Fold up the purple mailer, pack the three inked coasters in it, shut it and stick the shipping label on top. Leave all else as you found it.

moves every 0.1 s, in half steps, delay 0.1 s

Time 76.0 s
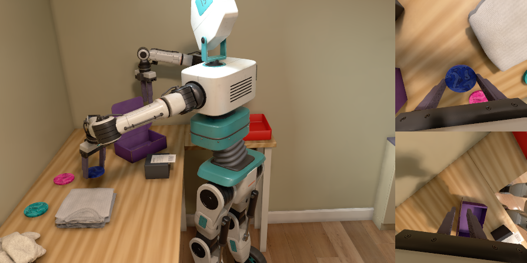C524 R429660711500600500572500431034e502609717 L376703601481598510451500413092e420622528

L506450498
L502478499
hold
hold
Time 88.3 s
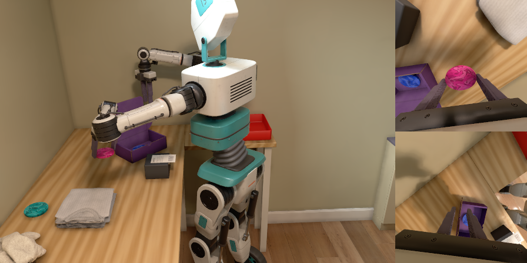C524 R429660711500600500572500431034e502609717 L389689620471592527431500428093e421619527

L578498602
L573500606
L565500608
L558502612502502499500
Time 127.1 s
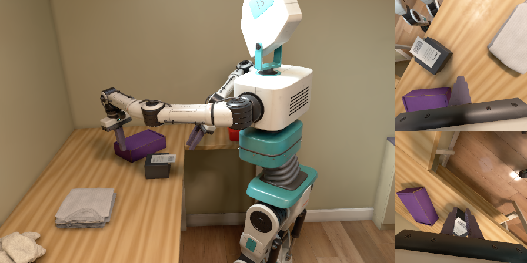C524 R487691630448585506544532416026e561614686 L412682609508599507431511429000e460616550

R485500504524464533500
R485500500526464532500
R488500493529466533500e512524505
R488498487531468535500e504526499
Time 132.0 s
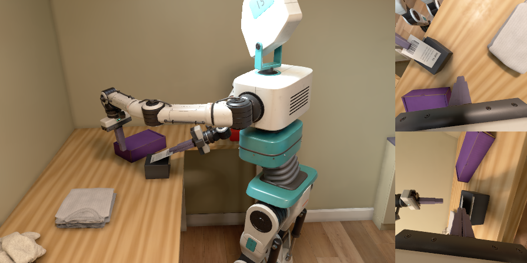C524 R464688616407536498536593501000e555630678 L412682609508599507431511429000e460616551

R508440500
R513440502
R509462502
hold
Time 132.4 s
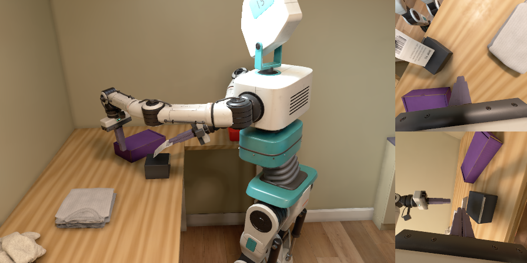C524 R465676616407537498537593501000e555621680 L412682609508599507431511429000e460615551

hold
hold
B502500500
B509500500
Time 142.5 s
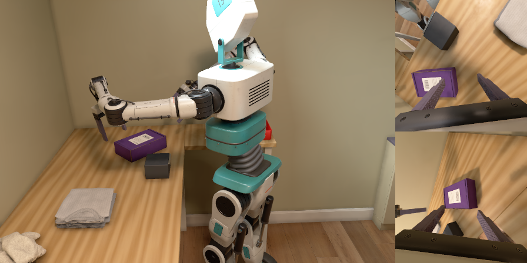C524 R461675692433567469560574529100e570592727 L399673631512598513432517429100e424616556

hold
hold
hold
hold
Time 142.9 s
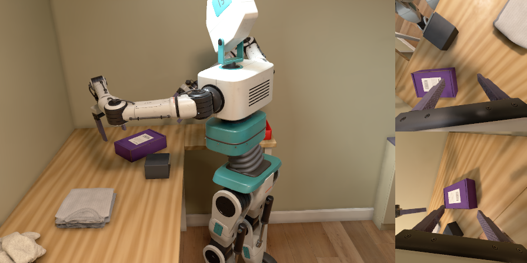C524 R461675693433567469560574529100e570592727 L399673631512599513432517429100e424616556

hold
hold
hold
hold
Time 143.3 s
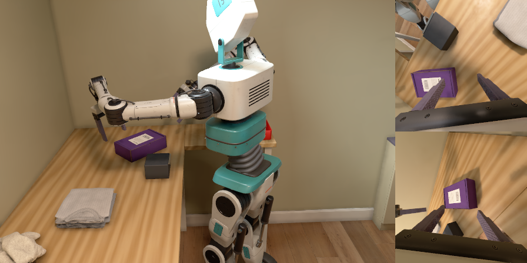C524 R461675693433567469560574529100e570592727 L399673631512599512432517429100e424616556

hold
hold
hold
hold
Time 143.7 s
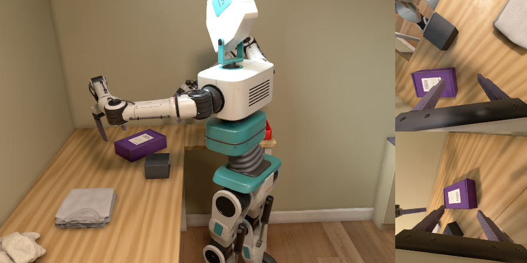C524 R461675693433567469560574529100e570592727 L399673631512599512432517429100e424616556

done
